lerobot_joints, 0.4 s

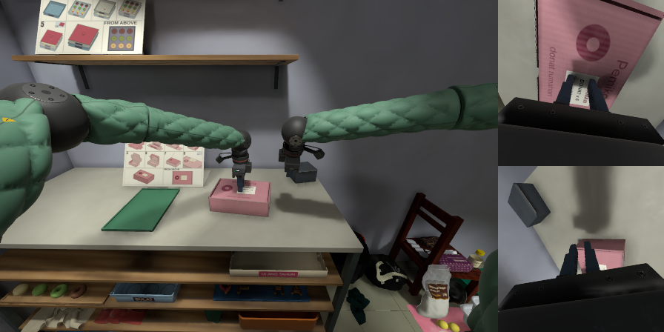R joints -30 117 33 126 80 -73 -3, 676 -431 181, 40 -24 -88, -76 45 -47, 14. L joints 112 -5 -117 74 119 -70 -52, 795 -276 86, 2 -1 -100, 86 -52 2, 28. Torso joints 541. Base. Camera 147 -42 503, 84 -35 -42, -39 -92 0
{"right_j1.pos": -29.8, "right_j2.pos": 117.1, "right_j3.pos": 33.0, "right_j4.pos": 125.9, "right_j5.pos": 80.1, "right_j6.pos": -73.2, "right_j7.pos": -3.4, "right_grip.pos": 13, "left_j1.pos": 112.0, "left_j2.pos": -4.8, "left_j3.pos": -116.7, "left_j4.pos": 74.0, "left_j5.pos": 119.3, "left_j6.pos": -69.6, "left_j7.pos": -52.3, "left_grip.pos": 25, "t1.pos": 541.2, "forward.pos": 0.0, "left.pos": 0.0, "turn_left.pos": 0.0}

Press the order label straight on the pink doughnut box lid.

{"right_j1.pos": -29.7, "right_j2.pos": 117.1, "right_j3.pos": 33.0, "right_j4.pos": 126.0, "right_j5.pos": 80.1, "right_j6.pos": -73.3, "right_j7.pos": -3.4, "right_grip.pos": 13, "left_j1.pos": 112.2, "left_j2.pos": -4.6, "left_j3.pos": -116.5, "left_j4.pos": 74.1, "left_j5.pos": 119.3, "left_j6.pos": -69.8, "left_j7.pos": -52.3, "left_grip.pos": 25, "t1.pos": 541.3, "forward.pos": 0.0, "left.pos": 0.0, "turn_left.pos": 0.0}
